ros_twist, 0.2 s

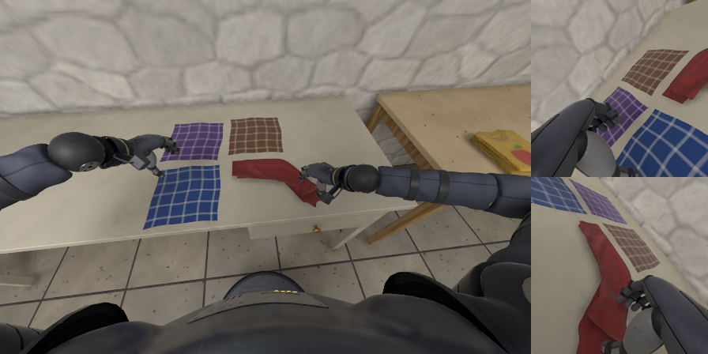R 449 -197 847, 9 5 -99, 86 50 10, 60, tips 15 9 124, 21 85 125, 4 85 125, -13 85 122, -27 87 109. L 497 262 972, 13 -5 -99, -93 34 -14, 69, tips 15 -4 124, 21 -89 125, 4 -89 125, -12 -89 122, -27 -90 109. Base. Head -5 55. Camera 122 -6 1393, 57 -5 -82, -9 -100 0

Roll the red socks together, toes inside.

right_twist: {linear: {x: -0.017, y: -0.005, z: 0.036}, angular: {x: 0.07, y: -0.07, z: -0.09}}
right_gripper: {position: 0.069}
right_thumb: {thumb_x: 0.002, thumb_y: -0.013, thumb_z: 0.000}
right_index: {index_x: 0.000, index_y: 0.013, index_z: 0.000}
right_middle: {middle_x: 0.000, middle_y: 0.016, middle_z: 0.000}
right_ring: {ring_x: 0.000, ring_y: 0.013, ring_z: 0.000}
right_little: {little_x: -0.001, little_y: 0.025, little_z: -0.005}
left_twist: {linear: {x: 0.000, y: 0.000, z: 0.000}, angular: {x: 0.00, y: 0.00, z: 0.00}}
left_gripper: {position: 0.070}
left_thumb: {thumb_x: 0.000, thumb_y: 0.000, thumb_z: 0.000}
left_index: {index_x: 0.000, index_y: 0.000, index_z: 0.000}
left_middle: {middle_x: 0.000, middle_y: 0.000, middle_z: 0.000}
left_ring: {ring_x: 0.000, ring_y: 0.000, ring_z: 0.000}
left_little: {little_x: 0.000, little_y: 0.000, little_z: 0.000}
cmd_vel: {linear: {x: 0.000, y: 0.000}, angular: {z: 0.00}}
head: {pan: 0.00, tilt: 0.00}
